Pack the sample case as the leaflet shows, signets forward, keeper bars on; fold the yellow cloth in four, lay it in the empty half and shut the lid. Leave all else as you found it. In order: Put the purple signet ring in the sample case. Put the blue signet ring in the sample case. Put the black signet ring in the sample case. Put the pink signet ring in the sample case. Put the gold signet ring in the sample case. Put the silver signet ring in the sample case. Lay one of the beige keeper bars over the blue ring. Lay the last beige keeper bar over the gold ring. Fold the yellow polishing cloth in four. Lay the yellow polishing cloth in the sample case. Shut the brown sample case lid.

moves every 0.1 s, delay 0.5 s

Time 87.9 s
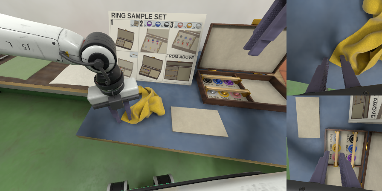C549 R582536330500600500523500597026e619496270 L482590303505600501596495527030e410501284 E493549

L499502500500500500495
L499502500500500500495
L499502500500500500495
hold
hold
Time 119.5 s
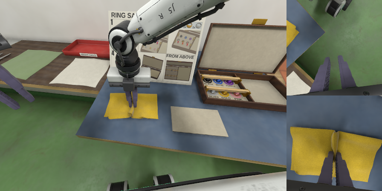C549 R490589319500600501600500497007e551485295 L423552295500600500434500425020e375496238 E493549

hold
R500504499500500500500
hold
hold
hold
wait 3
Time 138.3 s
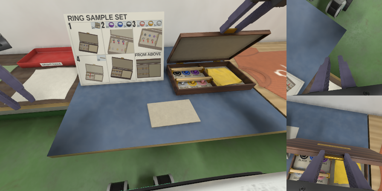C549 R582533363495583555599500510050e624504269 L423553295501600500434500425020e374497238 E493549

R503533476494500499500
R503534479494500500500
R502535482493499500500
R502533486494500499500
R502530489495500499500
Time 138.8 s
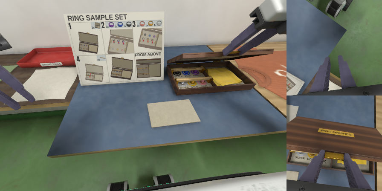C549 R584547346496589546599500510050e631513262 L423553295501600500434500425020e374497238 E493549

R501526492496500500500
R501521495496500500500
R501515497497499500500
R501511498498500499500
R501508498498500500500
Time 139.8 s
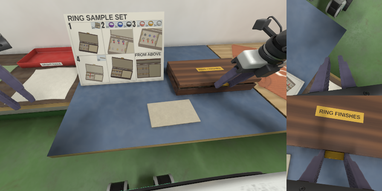C549 R585575334497594533600500510050e635524256 L423553295500600500434500425020e374497238 E493549

R501501500498500499500
R501501500
R501501500
R501501500
R501501500
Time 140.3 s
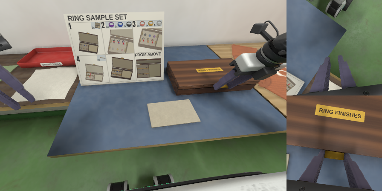C549 R585577334496595532599500510050e635525255 L423553295500600500434500425020e374497238 E493549

hold
hold
R501501500500500500518
hold
hold
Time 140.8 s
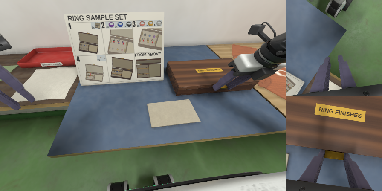C549 R585578334497595531599500510050e635524256 L423553295500600500434500425020e375497238 E493549

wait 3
R499497499
R500488496
R500478493
R501467491
R501458489e498489500
R501452488e497484501
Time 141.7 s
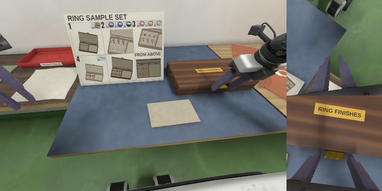C549 R585578334497595531600500510068e635524256 L423553295500600500434500425020e374497238 E493549

R501452489
R501462491
R501474494
R500487498
hold
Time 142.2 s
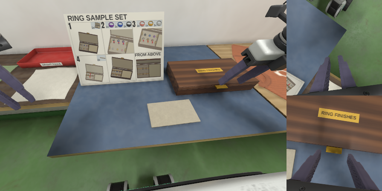C549 R585564330497595531599500510068e635522255 L423553295500600500434500425020e374497238 E493549

hold
hold
hold
hold
hold
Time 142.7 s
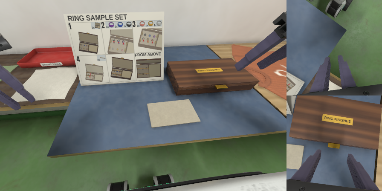C549 R586546326497595531599500510068e634516256 L423553295500600500434500425020e374497238 E493549

hold
hold
hold
hold
hold
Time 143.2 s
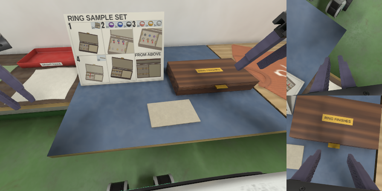C549 R586547326497595531599500510068e634516256 L423553295500600500434500425020e374497238 E493549

hold
hold
hold
hold
hold
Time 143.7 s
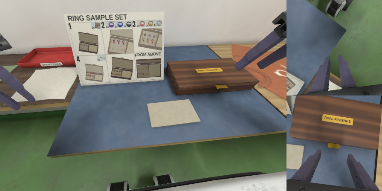C549 R586547326497595531599500510068e634516256 L423553295500600500434500425020e374497238 E493549

done
